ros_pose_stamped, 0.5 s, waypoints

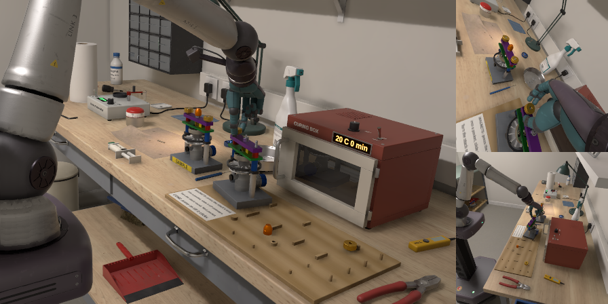R 583 148 163, -1 -1 -100, 77 63 -1, 30, tips 15 24 125, 23 69 125, 6 69 125, -10 40 66, -21 39 59. Base. Camera -97 -702 456, 58 75 -31, 80 -59 7
pose: {position: {x: 0.5832, y: 0.1485, z: 0.1629}, orientation: {x: -0.429, y: -0.903, z: 0.004, w: 0.002}}
gripper: {position: 0.0301}
thumb: {thumb_x: 0.0145, thumb_y: 0.0242, thumb_z: 0.1246}
index: {index_x: 0.0234, index_y: 0.0692, index_z: 0.1253}
middle: {middle_x: 0.0061, middle_y: 0.0694, middle_z: 0.1248}
ring: {ring_x: -0.0097, ring_y: 0.0401, ring_z: 0.0661}
little: {little_x: -0.0212, little_y: 0.0395, little_z: 0.0592}
base: {forward: 0.0000, left: 0.0000, turn_left: 0.000}

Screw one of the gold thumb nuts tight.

pose: {position: {x: 0.5843, y: 0.1477, z: 0.1640}, orientation: {x: 0.052, y: -0.999, z: 0.001, w: 0.002}}
gripper: {position: 0.0274}
thumb: {thumb_x: 0.0146, thumb_y: 0.0272, thumb_z: 0.1246}
index: {index_x: 0.0234, index_y: 0.0667, index_z: 0.1253}
middle: {middle_x: 0.0061, middle_y: 0.0674, middle_z: 0.1252}
ring: {ring_x: -0.0098, ring_y: 0.0400, ring_z: 0.0659}
little: {little_x: -0.0210, little_y: 0.0395, little_z: 0.0591}
